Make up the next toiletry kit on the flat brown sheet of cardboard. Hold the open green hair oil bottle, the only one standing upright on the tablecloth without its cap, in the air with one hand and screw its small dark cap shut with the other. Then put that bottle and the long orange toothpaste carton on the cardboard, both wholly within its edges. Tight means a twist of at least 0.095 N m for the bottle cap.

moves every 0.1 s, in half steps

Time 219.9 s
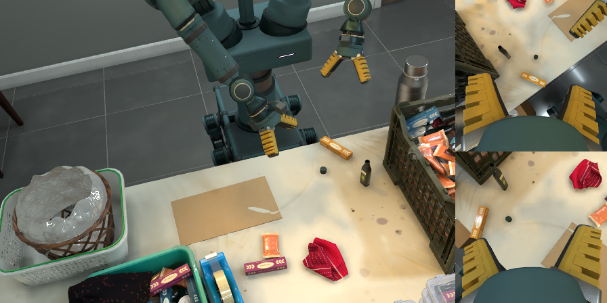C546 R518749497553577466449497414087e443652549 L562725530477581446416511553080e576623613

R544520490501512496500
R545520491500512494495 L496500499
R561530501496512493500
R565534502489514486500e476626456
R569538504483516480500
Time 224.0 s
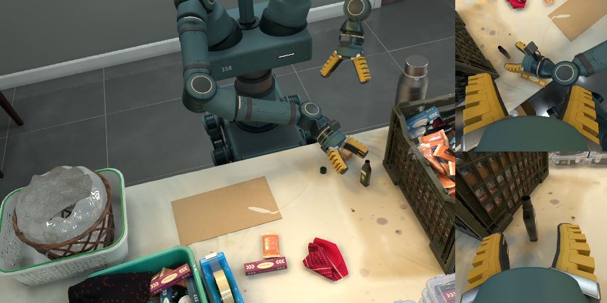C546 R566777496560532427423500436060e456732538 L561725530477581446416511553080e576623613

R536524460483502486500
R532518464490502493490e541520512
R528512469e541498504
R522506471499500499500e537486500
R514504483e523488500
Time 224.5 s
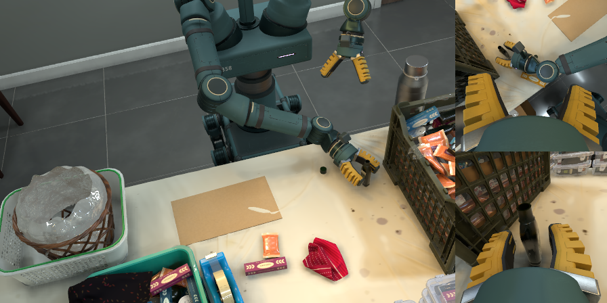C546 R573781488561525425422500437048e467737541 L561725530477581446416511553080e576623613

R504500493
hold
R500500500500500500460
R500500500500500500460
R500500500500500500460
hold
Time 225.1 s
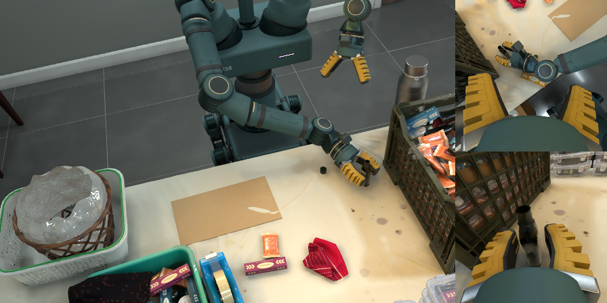C546 R574781487561524425422500437027e468736541 L561725530477581446416511553080e576623613

R500500500500500500461
hold
R500496500
R496472501
R484446502 L499504499500500500496
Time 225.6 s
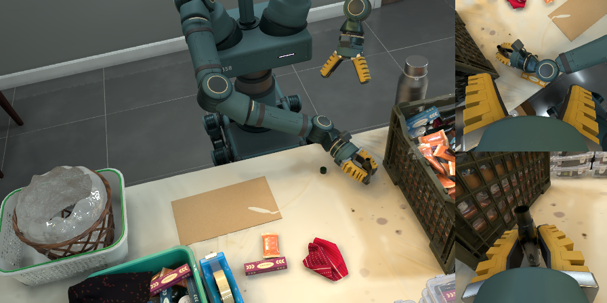C546 R574779487561525425422500437016e467735540 L561725530477581446416511553080e576623613

R452444506500504500500 L494522492503500500500
R421458512500510500500 L488544480507500499491
R398478515500512500500 L483568469511500500500
R390490515500512500500 L478580462513500498493
R390500515500512500500 L478586462513500498500
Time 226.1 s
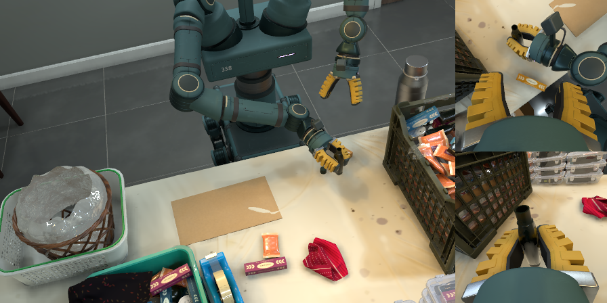C546 R551769491555525420417500444015e447729537 L558740524477585453416507554066e576629599

R388500517500514500500 L477586461514502497493
R387500518500514500500e407492515 L477588461514502497500
R388500517499512499500 L476586462513500498494
R390500518499512499500 L477586463513500498500
R398498515500512500500 L480576466513500498496
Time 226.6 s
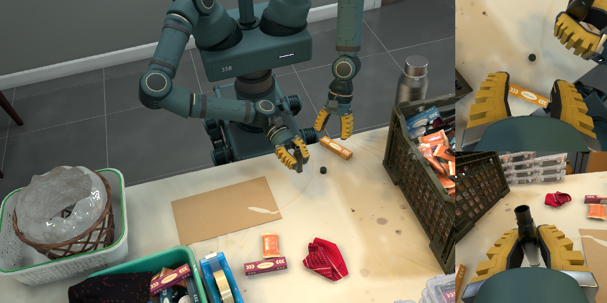C546 R525769495547524415412500452015e423728542 L552761515478590463416502555056e568644577

R412498512500510500500 L483564472510500498500
R435500509500506500500 L487546479507500499500
R469500506500504500500 L494524489
R487500502 L499510496
hold
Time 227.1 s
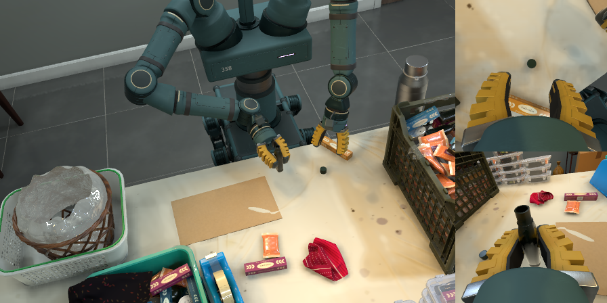C546 R511769498542525413410500457015e412726547 L549771510479593469417500555053e560653568

R500500500
hold
hold
hold
hold
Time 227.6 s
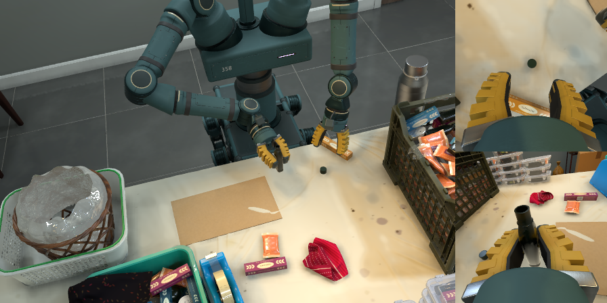C546 R511769498542525413410500457015e412726547 L549771510479593468417500555053e560653568

hold
hold
hold
L496510493508500494497
L490522487517500489500
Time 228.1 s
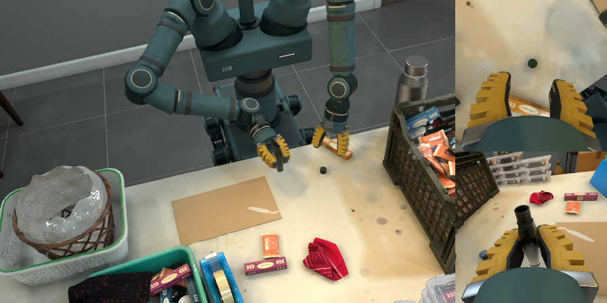C546 R511768498542525413410500457015e412726547 L549772510480593470417500555053e557653567

L483530480524500484500
L486534478527500481500
L487534479528500480493
L486536480528500480490
L487534485522500483500
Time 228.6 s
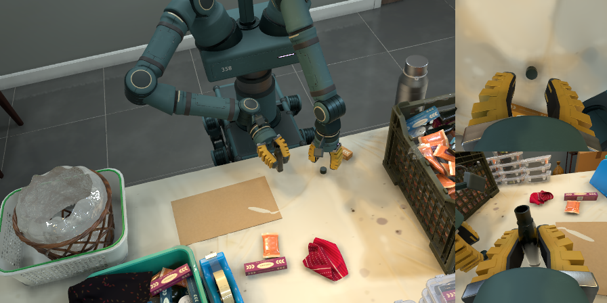C546 R511769498542525413410500457015e412726547 L545781504497600495417500555043e527668559

L493532490514500489493
L499532496507500496500
L500532497
L501522499
L499508499
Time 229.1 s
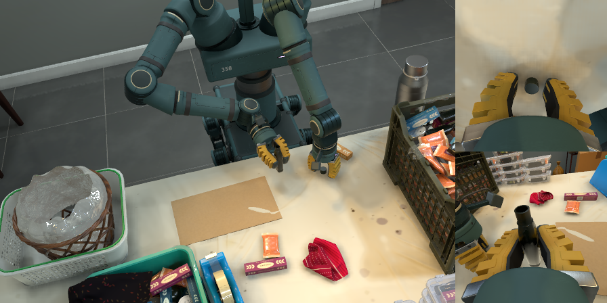C546 R511769498542525413410500457015e412726547 L545788503500600501417500555038e522678556

hold
L499500501500500500462
L500500500
hold
hold
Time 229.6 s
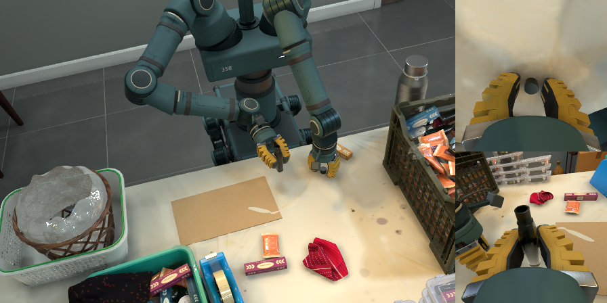C546 R511769498542525413410500457015e412726547 L544788503500600500417500555022e522678556

hold
hold
hold
hold
hold
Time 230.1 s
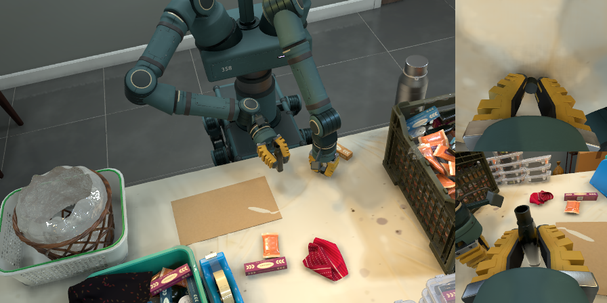C546 R511769498542525413410500457015e412726547 L544788503500600500417500555012e522678556

L497476500500494500500
L494446500500486500500
R500500500 L491418497499480499500
L492406500500478500500
L489398497500474500500
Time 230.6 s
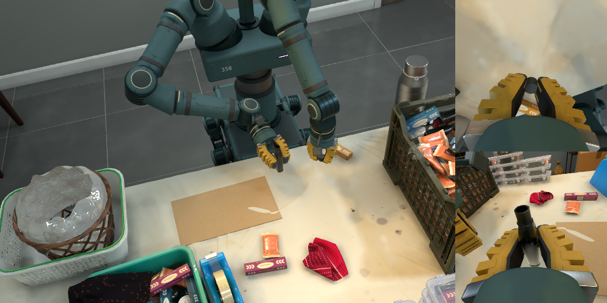C546 R511769498542525413410500457015e412726547 L543770503500600499409500542012e518668561

L484398499500472500500
L467404496501470499500
L452414495503468500500
L431434491500468500500
L414452488500468500500
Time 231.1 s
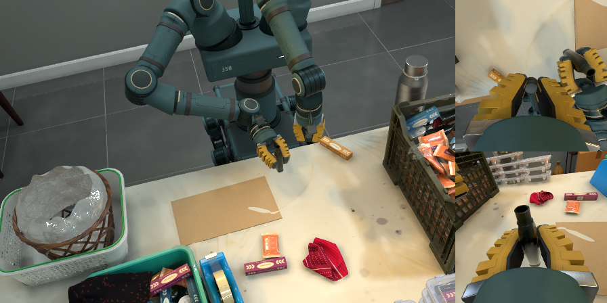C546 R511769498542525413410500457015e412726547 L531749501500600499401500516012e509657570

L404474487500470500500
L404490487500474500500
L421500489500480500500
L445502493500486500500
L470502496
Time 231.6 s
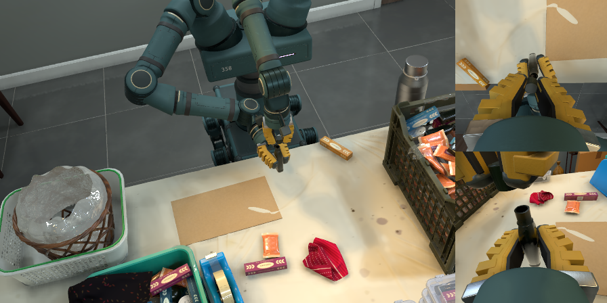C546 R511769498542525413410500457015e412726547 L511746499501600500400501497012e498661574

hold
hold
hold
L500500500500498500500
hold
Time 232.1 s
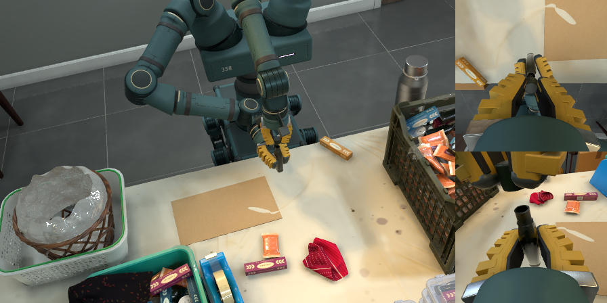C546 R511769498542525413410500457015e412726547 L511747499501600500400501496012e497661574

L500508500
L501516501
hold
L500506500
hold
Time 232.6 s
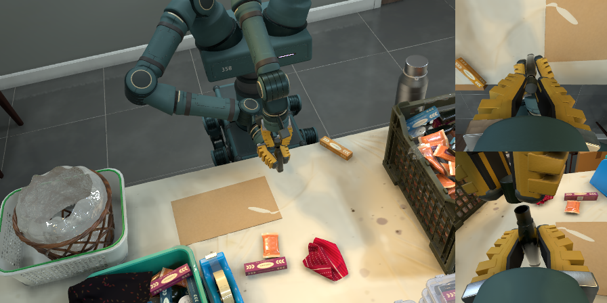C546 R511769498542525413410500457015e412726547 L511749499501600500400501496012e497662573

hold
hold
L500504500
L499508501
L499510501
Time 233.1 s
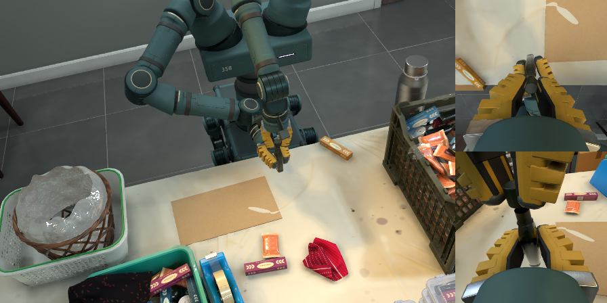C546 R511769498542525413410500457015e412726547 L511750499501600500400501496012e497662573

L499510501
L500510500
L500512500
L500512500
L500512500
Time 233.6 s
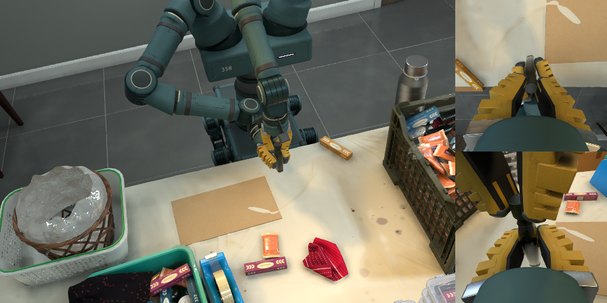C546 R511769498542525413410500457015e412726547 L510753499501600500400501496012e497664572

L500510500
L500510500
hold
R500500500 L500500500
hold
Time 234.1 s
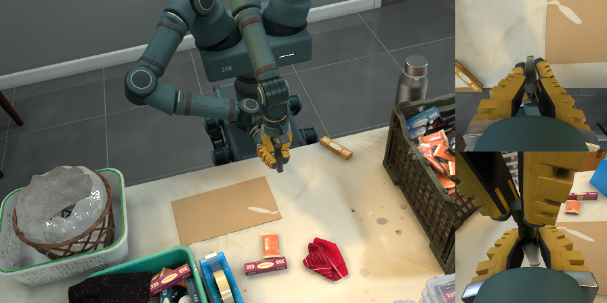C546 R511769498542525413410500457015e412727547 L511754499501600500400501496012e497665572

hold
hold
hold
hold
L500500500501528501500
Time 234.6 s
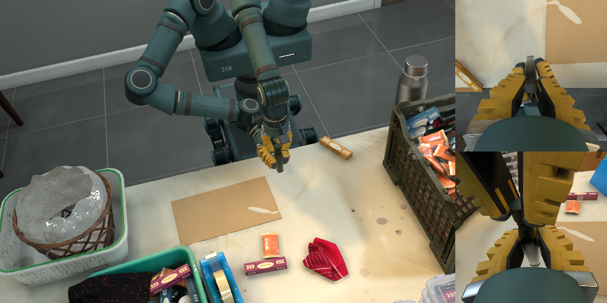C546 R511769498542525413410500457015e412727547 L511754499501600500400501497012e497665572

L500500500501558501500
L500500500500586500500
L500500500500604500500
L500500500500614500500
L500500500501612501500
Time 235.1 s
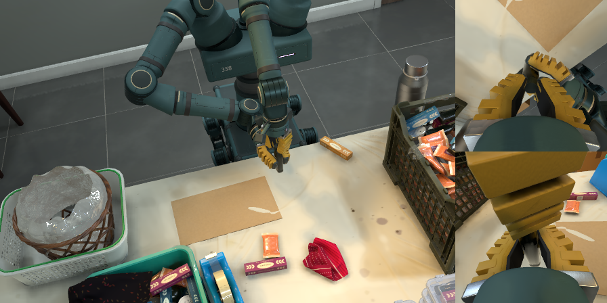C546 R511769498542525413410500457015e412727547 L511754499501600500432501574012e504660570

L500500500501612501500
L500500500501614501500
L500500500500614500500
L500500500500614500500
L500500500501614501500
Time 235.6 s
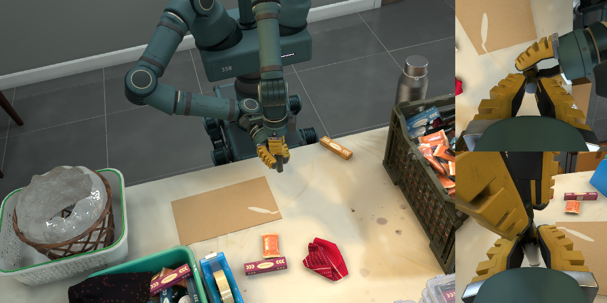C546 R511769498542525413410500457015e412727547 L511754499501600500528500596012e513657568

L500500500501614501500
L500500500501612501500
L499500501500612500500
L500500500500614500500
L500500500503616500500
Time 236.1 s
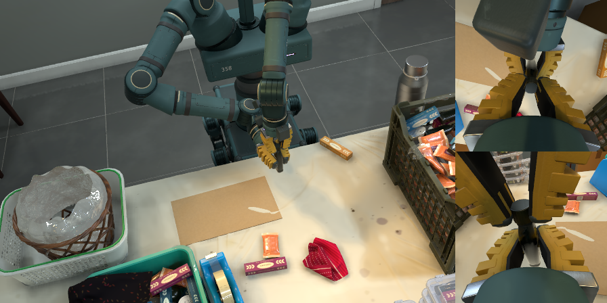C546 R511769498542525413410500457015e412727547 L510754499501600500596499527012e524655566

L500502500503616500500e532502493
L500500500500616500500
L499500501500616500500
L500500500503614500500
L500502500503612500500
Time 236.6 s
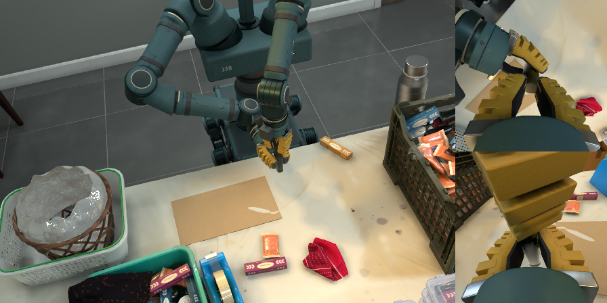C546 R511769498542525413410500457015e412727547 L510754499501600500572499431012e533656564

L500500500500612500500
L500500500500614500500
L500500500501612501500
L500502500501614501500
L500500500500614500500
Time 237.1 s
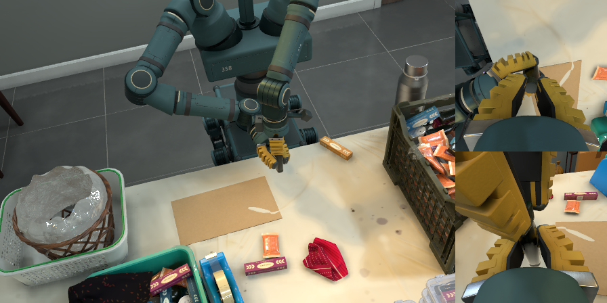C546 R511769498542525413410500457015e412726547 L511754499500600500479500402012e543659562

L500500500500614500500
L500500500500612500500
L500502500500606500500
L500502500500594500500
L499500501501582501500
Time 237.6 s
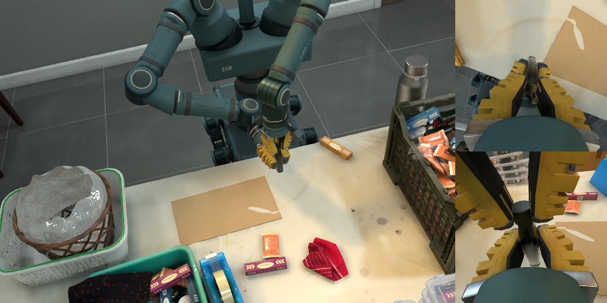C546 R511769498542525413410500457015e412726547 L511754499500600499409500458012e550663560

L500500500501568501500
L500500500500556500500
L500500500500544500500
L499500501500534500500
L500500500500524500500
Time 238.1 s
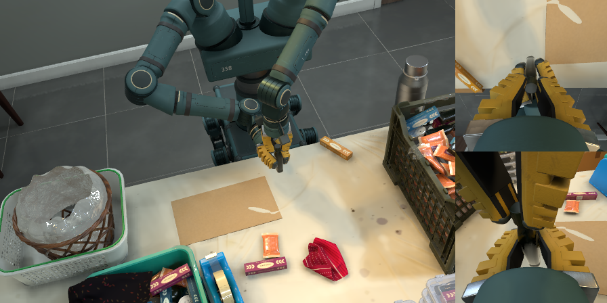C546 R511769498541525412410500457016e412727547 L511754499500600499400500499012e554665560

L500500500500514500500
hold
hold
L499500499500500500532
hold
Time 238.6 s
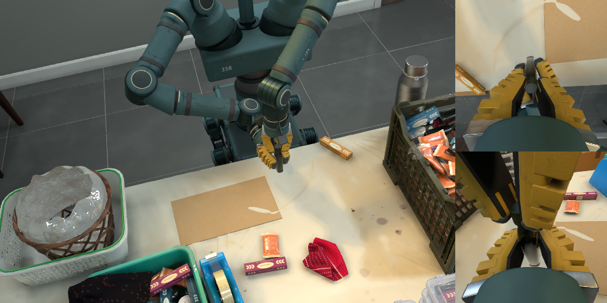C546 R511769498541525412410500457016e412727547 L511754499500600499400500502012e554665560

hold
L500500500500502500500
hold
hold
L500496500500500500504
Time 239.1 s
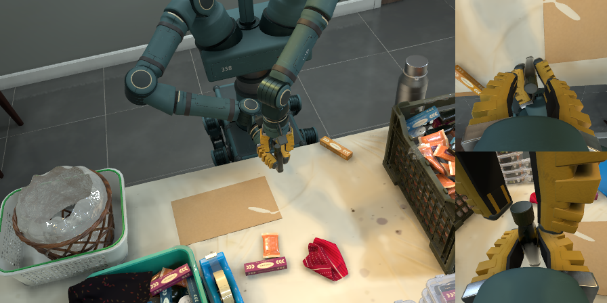C546 R511769498542525413410500457015e412727547 L511754499500600499400500503044e554665559

L500470500
L503446503499498499500
L513448510491492497500
R496500499 L524472518482486496500
R473500490500506500500 L536498524474480495500
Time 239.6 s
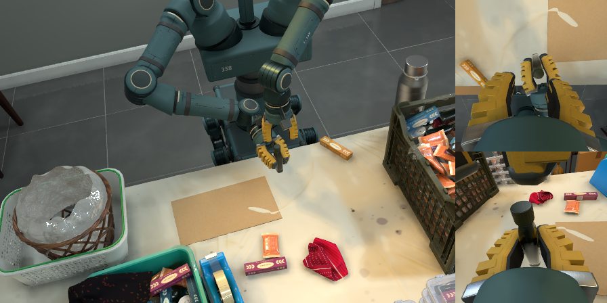C546 R510769497542525413410500457015e412726547 L514745501503600490400502496045e556657564

R445502482500514500500 L536514527473478493500
R421504475500520500500 L537522528472478492500
R408504468500522500500 L537522528470478493500
R399504466500524500500 L540522528470476493500
R399504466499524501500 L537522528470476493500
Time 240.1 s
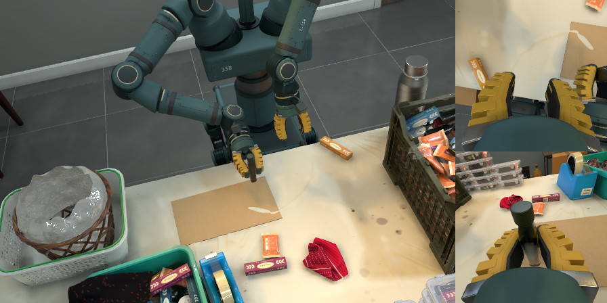C546 R491770491527525407404500472015e401725553 L523750508512594469403504476045e551645572

R398506467499524501500 L536524527472476492500
R399504466500524500500 L537524528473476493500
R401504467500524500500e466486526 L537524528473476493500e460498503
R401504467500524500500 L541528529472476492506
R402512468500524500500 L553540538473474490500
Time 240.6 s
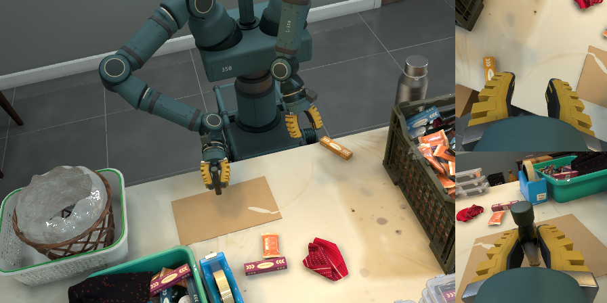C546 R462771481505524403400500495015e392723560 L534758516528581449411502454045e540642574

R409520470500524500500 L564552546479474490511
R435528478500518500500 L570558552482472490500
R456534485500514500500 L571562553483472489513
R479532493 L557550542487478490500
R491528497 L543538531490482493500
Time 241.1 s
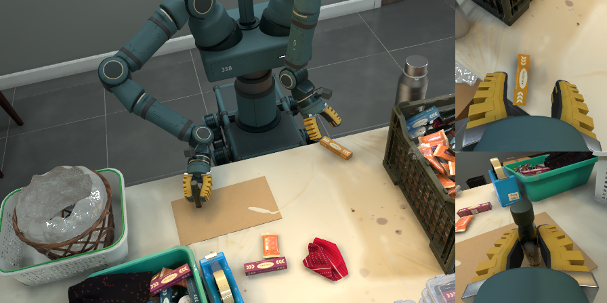C546 R449779477493524403400500507015e389727564 L551772528546571446423501436059e543654565

R499516501 L523520517493490496500
L510508510
L501500501
hold
hold
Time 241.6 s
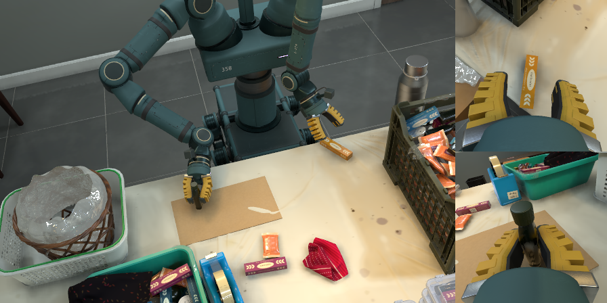C546 R449780477493524403400500507015e390728564 L553774530548569446425500433059e544657563

hold
R500500500
hold
hold
hold
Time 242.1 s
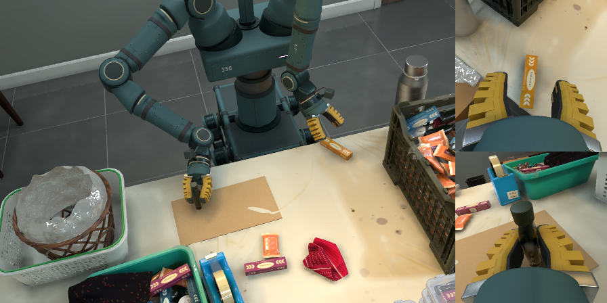C546 R449780477493524403400500507015e389728564 L553774529548569446425500433059e544657563

R500500500500500500537 L506510494500500500497
L513520487
L517530483
L515532481
L513530484500498500493
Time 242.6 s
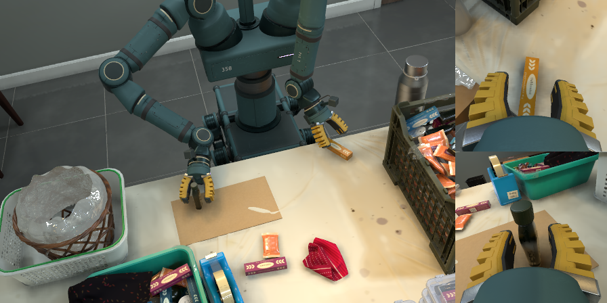C546 R449780477493524403400500507047e389728564 L556780526549569446426500433055e545662560

L511526489500498500491
L507522493
R501500504500500500505 L506522494500500500496
R502494527 L503520494
R502488549501500501507 L503518497500502500465
